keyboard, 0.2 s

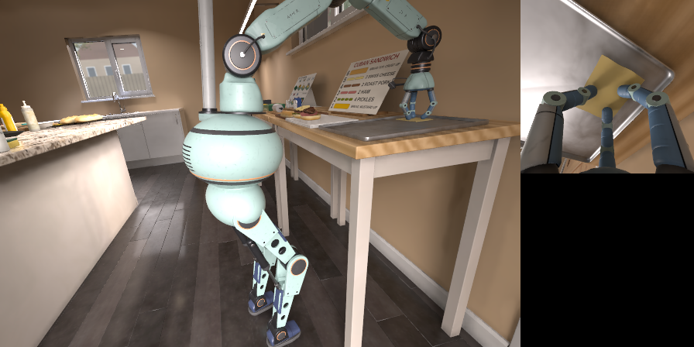R 572 129 897, 1 100 0, 98 -1 21, 36, tips 0 -25 146, 22 13 146, -23 13 146. Base. Camera 1028, -3 32 95, 100 9 0

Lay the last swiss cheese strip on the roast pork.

-
